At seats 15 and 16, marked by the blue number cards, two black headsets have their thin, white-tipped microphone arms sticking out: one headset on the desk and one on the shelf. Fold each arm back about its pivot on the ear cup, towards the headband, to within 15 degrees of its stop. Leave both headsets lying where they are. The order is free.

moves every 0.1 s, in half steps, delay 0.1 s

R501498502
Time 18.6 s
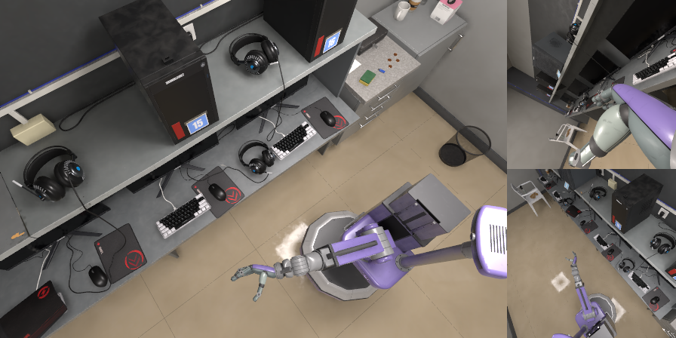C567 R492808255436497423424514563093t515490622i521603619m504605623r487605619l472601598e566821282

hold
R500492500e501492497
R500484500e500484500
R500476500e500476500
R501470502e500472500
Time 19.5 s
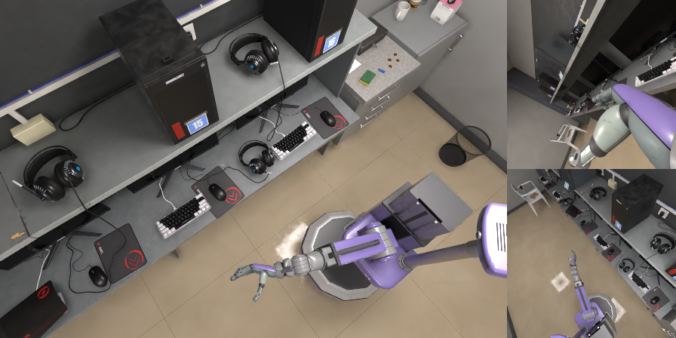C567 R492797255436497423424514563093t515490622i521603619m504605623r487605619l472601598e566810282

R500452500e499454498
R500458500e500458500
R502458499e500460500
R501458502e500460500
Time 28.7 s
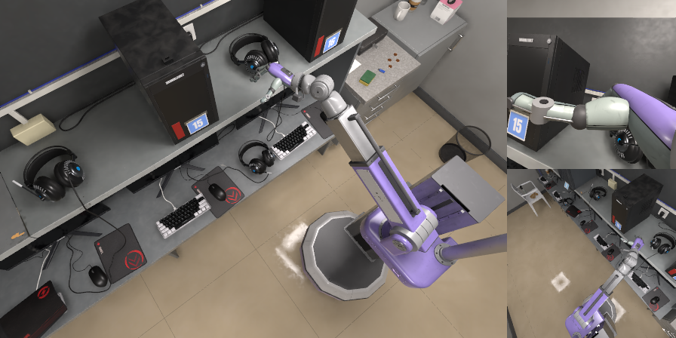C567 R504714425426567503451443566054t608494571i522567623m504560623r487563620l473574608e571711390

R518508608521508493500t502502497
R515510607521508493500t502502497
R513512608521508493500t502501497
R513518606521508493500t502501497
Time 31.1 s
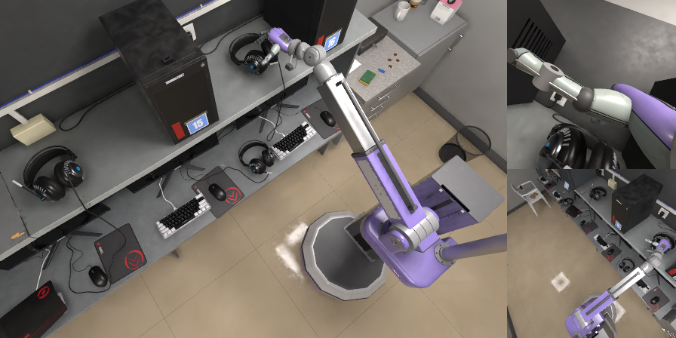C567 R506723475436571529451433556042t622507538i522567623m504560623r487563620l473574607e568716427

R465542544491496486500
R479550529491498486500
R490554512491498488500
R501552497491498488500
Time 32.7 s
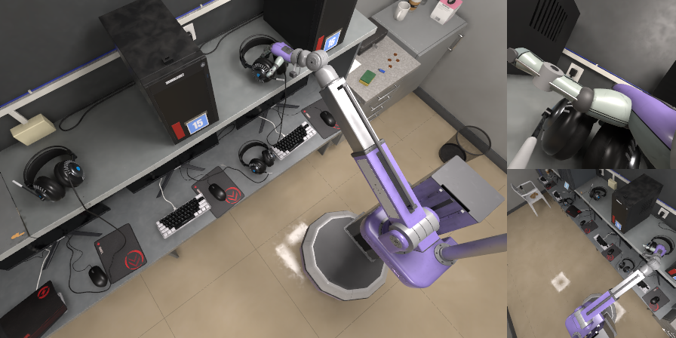C567 R514740470449584517438450561045t622507538i521573623m504560623r487563620l473571607e571722428

R505498492i501495500l501502500
Rl500503500
Ri500497500
Ri500496499l501501500
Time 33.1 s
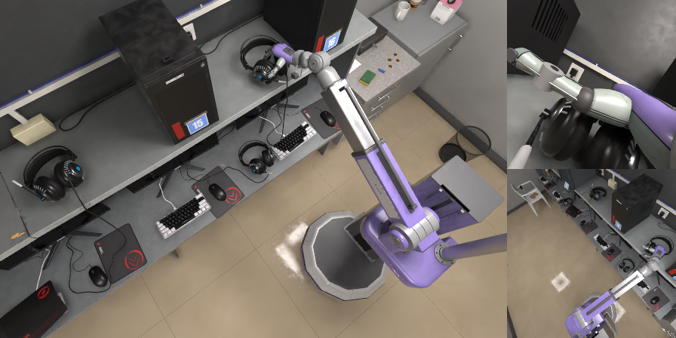C567 R515740469449584517438450561042t622507538i522567623m504560623r487563620l473574607e573722426

Ri500495499
hold
hold
Rl501500500
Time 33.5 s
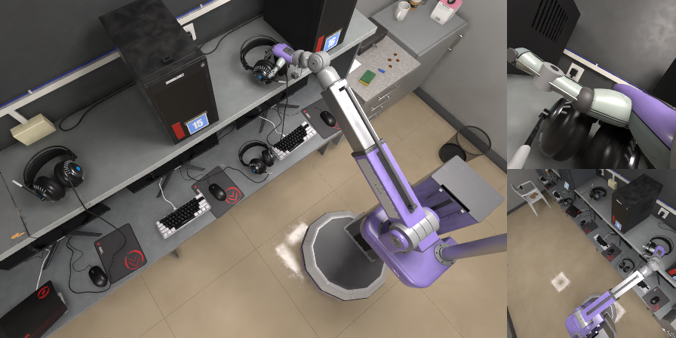C567 R515740469449584517438450561039t622507538i522562622m504560623r487563620l473574607e573722426

Rl500502500
Rl500503500
Rl500501500
Rl501498500
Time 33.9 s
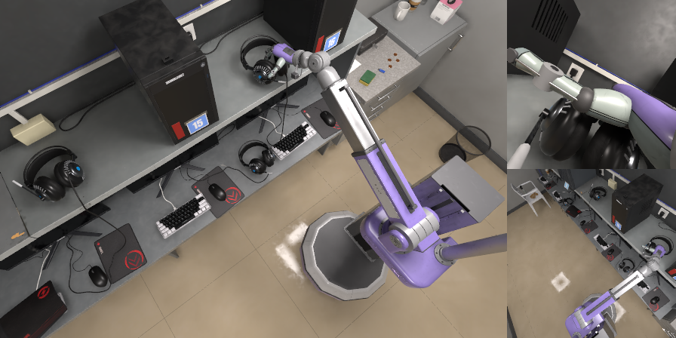C567 R515740469449584517438450561039t622507538i522561622m504560623r487563620l473576607e573722426

hold
R499498498
R496498501
R494496506
R490496512
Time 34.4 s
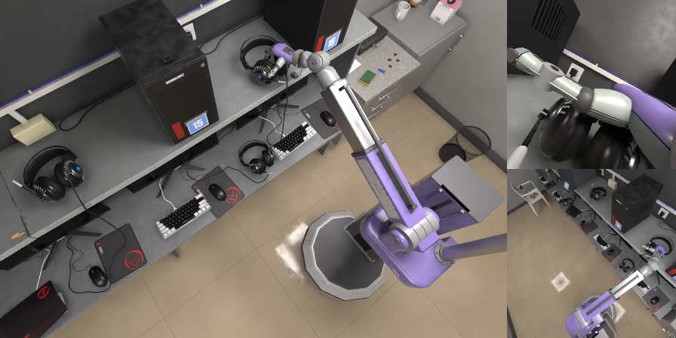C567 R514740469449584517438450561039t622507538i522561622m504560623r487563620l473574607e573722427

R488492515
R488482515503500501500
R493470509506500504500
R498454501512500509500
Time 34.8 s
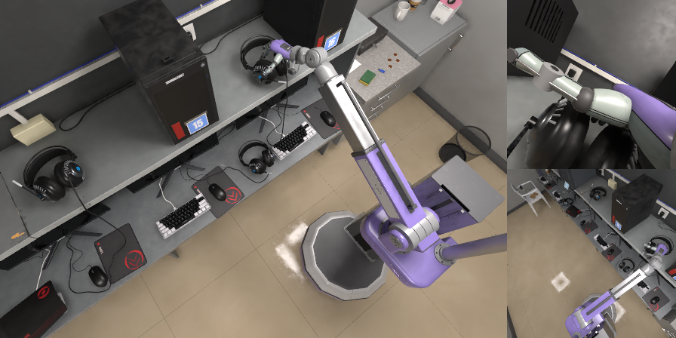C567 R512738473448584518439449560039t622507538i522561622m504560623r487563620l473574607e570721430

R507442489517500513500
R515440477521502518500
R523448470523504522500
R530464470522506526500
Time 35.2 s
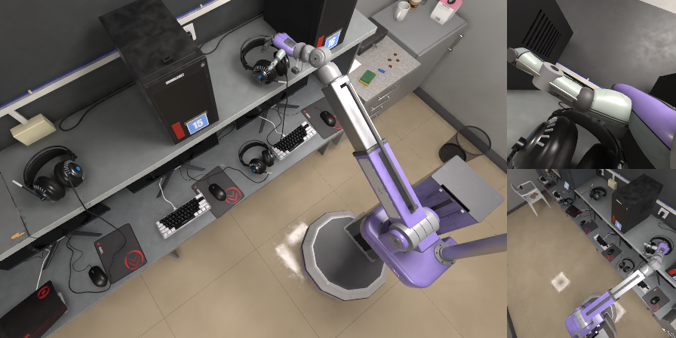C567 R514727471440575528445436554039t622507538i522561622m504560623r487563620l473574607e573717427

R532478471520508531500
R533490473519510534500
R531498474518510532500
R528504477518510532500
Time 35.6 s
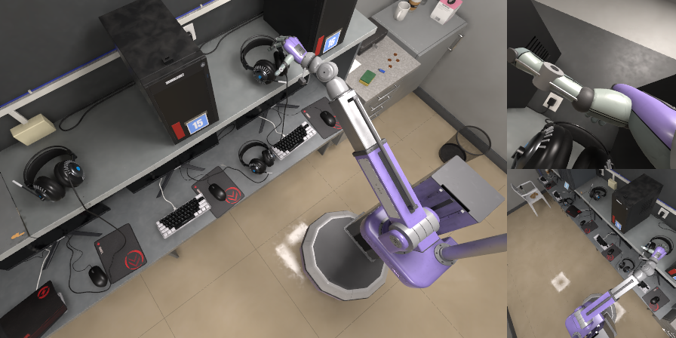C567 R520722466428556541464419546039t622507538i522561622m504560623r487563620l473574607e580725417

R524506479518508532500
R521508482514508527500
R516510486513508523500
R512510487511506519500
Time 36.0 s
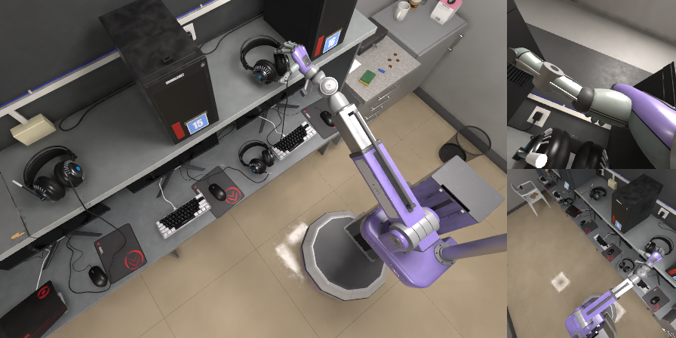C567 R525723463422536551484409539039t622507538i522561622m504560623r487563620l473574607e584738410

R509510488509504518500
R509510488508504516500
R507510491508506516500
R508510493507506514500
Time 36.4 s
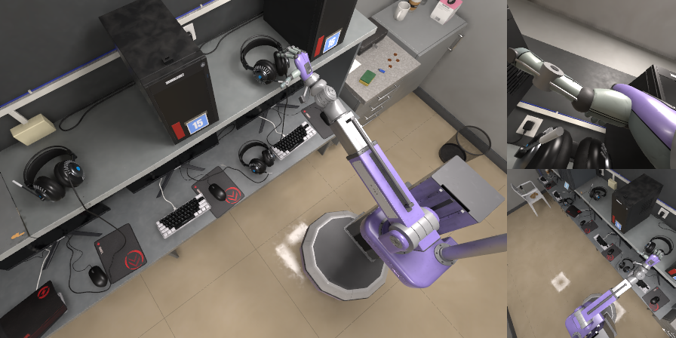C567 R527725461420522556497406533039t622507538i522561622m504560623r487563620l473574607e584747407

R506508494506504511500
hold
hold
R501496497501500502500
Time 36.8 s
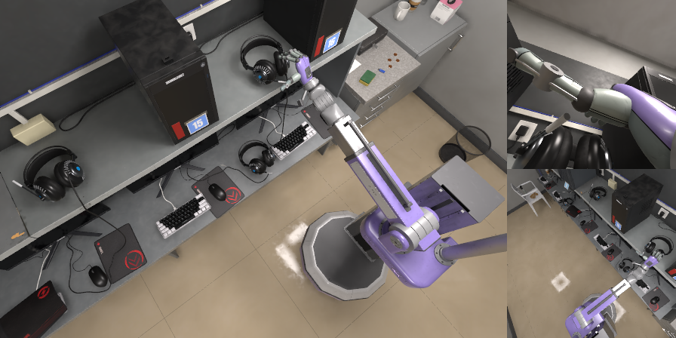C567 R528727461420516558503405530039t622507538i522561622m504560623r487563620l473574607e583752406

hold
hold
Rt494493520i499501501m500504500r500509500l500509499
Rt489486528i499502501r501511501l501515497
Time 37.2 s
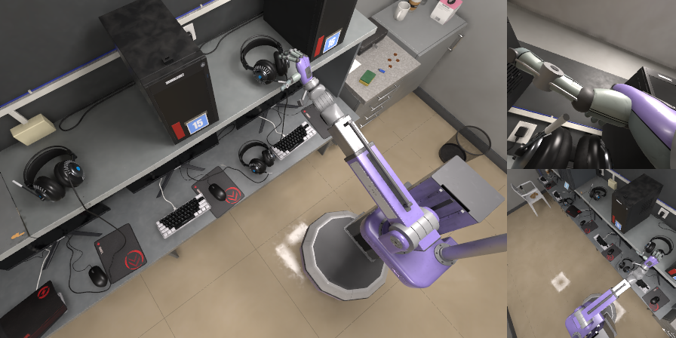C567 R528726461420515558504405530042t621505543i522562622m504561623r487565620l473576607e583752406

Rt488486527r501516502l501513497
Rt483486527r501516501l500510497
R499500498t480488525r500515500l500509497
Rt477490523r500512500l500509497
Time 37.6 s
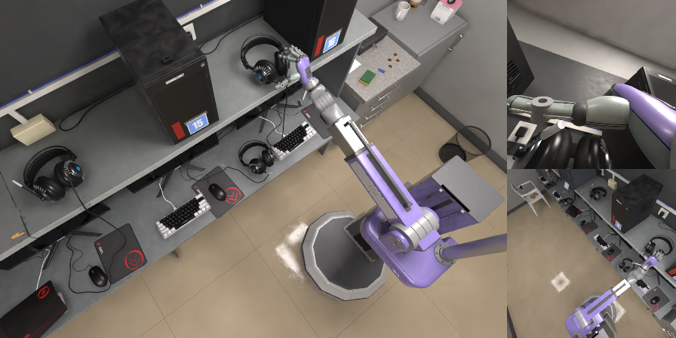C567 R528726461420515558504405530061t605488576i521563623m504564623r488583621l472590603e583752406

Rt473493521r500508500l499508496
Rt471496519r500506500l499508496
Rt491502506r500506500l499507496
Rt506505496r500506499l498507496
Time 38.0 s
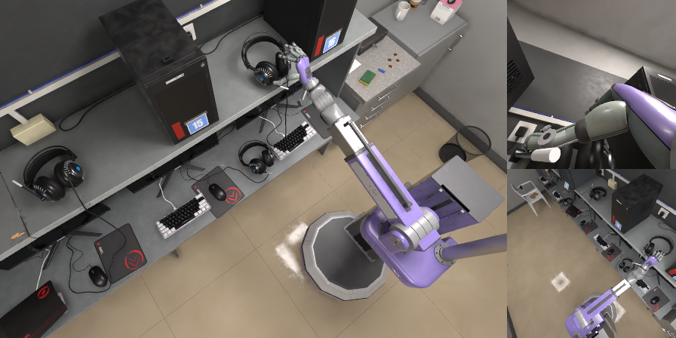C567 R528727461420515558504405530069t571480604i521563623m504564623r488594621l471601599e583752406

Rt509503495r500506499l498507495
Rt507501496r500506499
Rt506500496
Rr500504499
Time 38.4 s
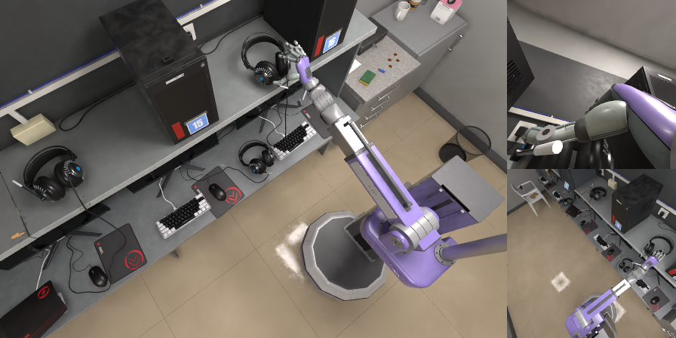C567 R528727461420515558504405530064t582484598i521563623m504564623r488603620l468609593e583752406

hold
hold
hold
R504494494
R509490490
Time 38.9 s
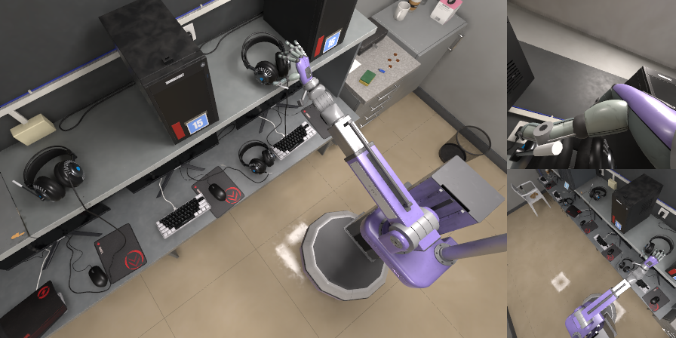C567 R528727461420515558504405530064t585484596i521563623m504564623r488605619l468609593e583752406

R516486486
R521486482
R525488480
R527492480
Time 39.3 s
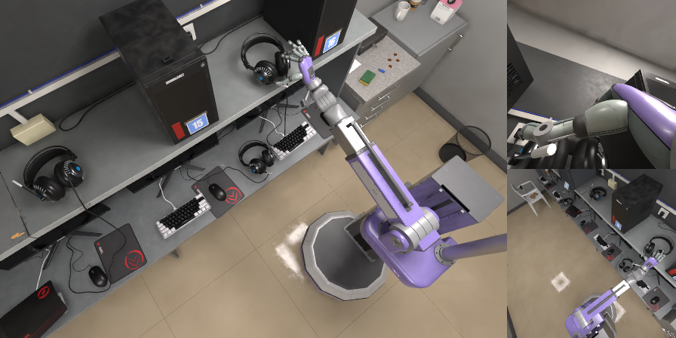C567 R531724459420515558504405530064t585484596i521563623m504564623r488605619l468609593e587750403

R527496480
R527500480
R523504481
R516504486
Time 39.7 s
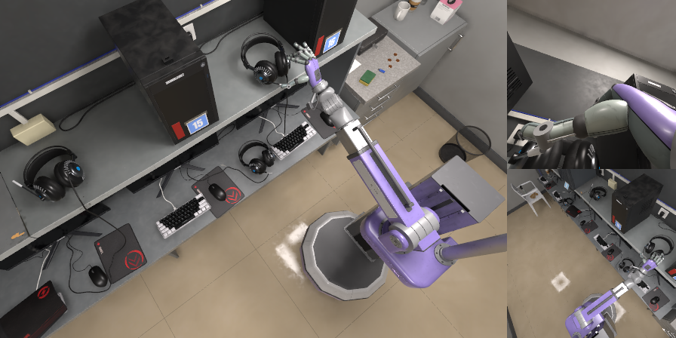C567 R536724455420515558504405530064t585484596i521563623m504564623r488605619l468609593e591750400

R508502493
hold
hold
R499498496
